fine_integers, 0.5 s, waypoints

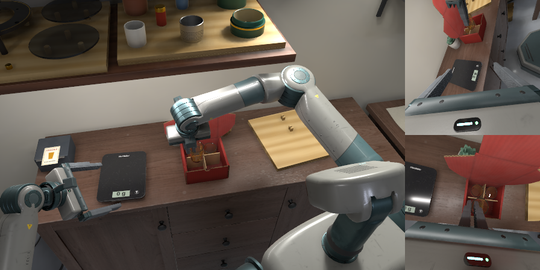R 597 84 140, 31 -16 -94, -28 -96 7, 9. L 544 384 179, 34 -67 -66, -92 -10 -38, 128. Base. Camera -77 363 961, 63 -30 -72, -44 -90 -1
59654,8388,14025,29572,-4020,5013,906,54430,38356,17911,18278,-19401,11653,12800,0,0,0

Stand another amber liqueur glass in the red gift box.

59504,8363,8751,29566,-4015,5010,759,54426,38341,17918,18281,-19415,11659,12800,0,0,0
